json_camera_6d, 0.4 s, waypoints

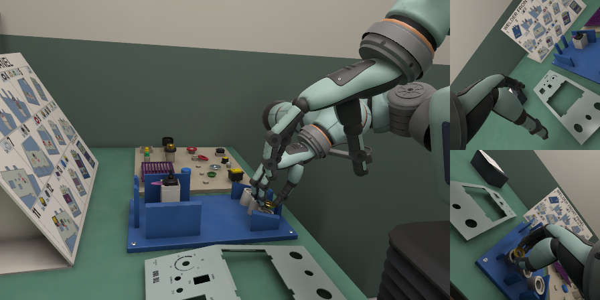R 78 88 580, -31 92 22, -89 -20 -41, 18, tips 12 24 104, 20 55 105, 5 54 105. L 95 18 346, -6 95 30, 99 1 15, 81, tips 13 10 103, 18 -89 104, 3 -90 105. Base. Camera 294, 7 -95 -29
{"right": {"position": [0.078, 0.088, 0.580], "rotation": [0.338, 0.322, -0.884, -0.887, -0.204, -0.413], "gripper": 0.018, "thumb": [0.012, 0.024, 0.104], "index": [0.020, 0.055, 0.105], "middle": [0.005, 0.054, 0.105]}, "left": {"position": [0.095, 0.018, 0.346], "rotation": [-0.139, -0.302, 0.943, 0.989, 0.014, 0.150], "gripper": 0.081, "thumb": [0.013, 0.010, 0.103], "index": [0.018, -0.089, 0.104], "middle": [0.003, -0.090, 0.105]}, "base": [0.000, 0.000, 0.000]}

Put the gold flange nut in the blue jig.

{"right": {"position": [0.078, 0.092, 0.583], "rotation": [0.330, 0.320, -0.888, -0.887, -0.216, -0.407], "gripper": 0.003, "thumb": [0.014, 0.036, 0.100], "index": [0.019, 0.047, 0.103], "middle": [0.005, 0.049, 0.104]}, "left": {"position": [0.095, 0.018, 0.346], "rotation": [-0.139, -0.302, 0.943, 0.989, 0.013, 0.150], "gripper": 0.081, "thumb": [0.013, 0.010, 0.103], "index": [0.018, -0.089, 0.104], "middle": [0.003, -0.090, 0.105]}, "base": [0.000, 0.000, 0.000]}
